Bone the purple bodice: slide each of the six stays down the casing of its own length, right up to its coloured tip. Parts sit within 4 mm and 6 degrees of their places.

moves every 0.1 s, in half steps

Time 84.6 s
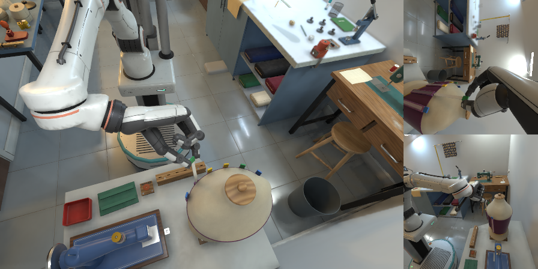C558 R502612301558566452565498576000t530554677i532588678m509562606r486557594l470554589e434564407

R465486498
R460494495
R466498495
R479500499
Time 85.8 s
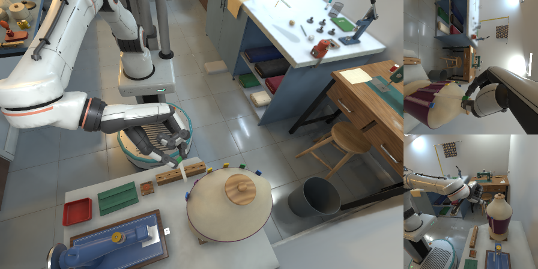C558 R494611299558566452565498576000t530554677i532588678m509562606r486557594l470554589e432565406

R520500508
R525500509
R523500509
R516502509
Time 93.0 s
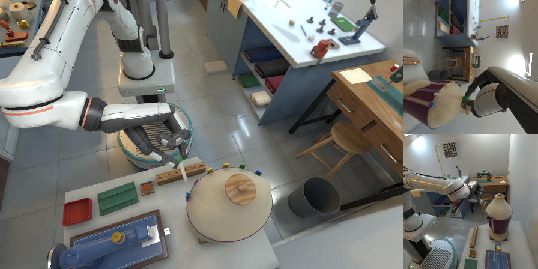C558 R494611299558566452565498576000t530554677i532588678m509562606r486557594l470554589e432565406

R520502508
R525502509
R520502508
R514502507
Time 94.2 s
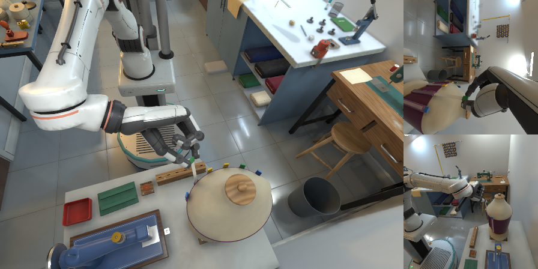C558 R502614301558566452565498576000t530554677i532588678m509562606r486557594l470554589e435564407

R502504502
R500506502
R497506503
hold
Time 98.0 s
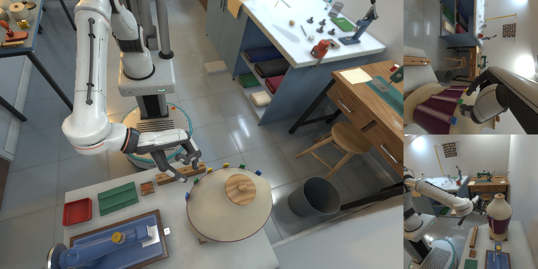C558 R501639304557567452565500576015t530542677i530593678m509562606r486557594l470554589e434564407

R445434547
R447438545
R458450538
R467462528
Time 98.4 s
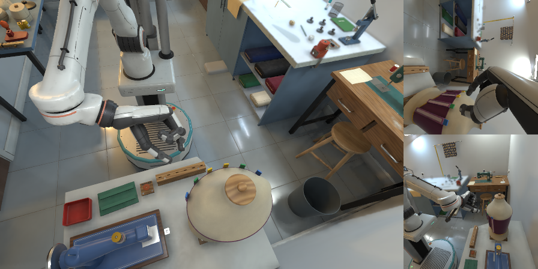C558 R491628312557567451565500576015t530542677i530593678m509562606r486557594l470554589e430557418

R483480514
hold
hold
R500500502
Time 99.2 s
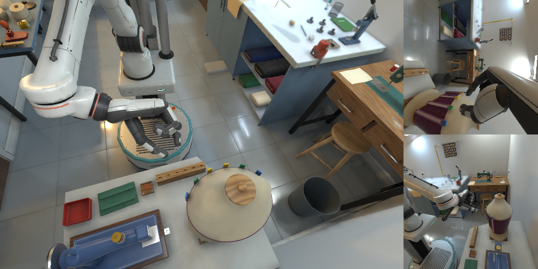C558 R488624315557567452565499576015t530542677i530594678m509562606r486557594l470554589e430556419

hold
hold
hold
hold
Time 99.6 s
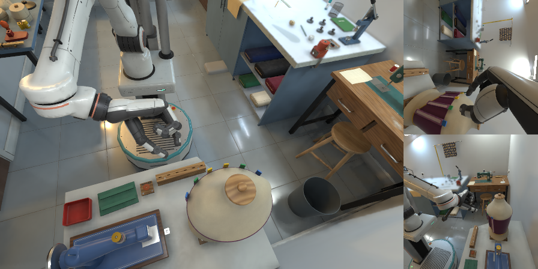C558 R488624315557567452565499576015t530542677i530594678m509562606r486557594l470554589e430556419

done
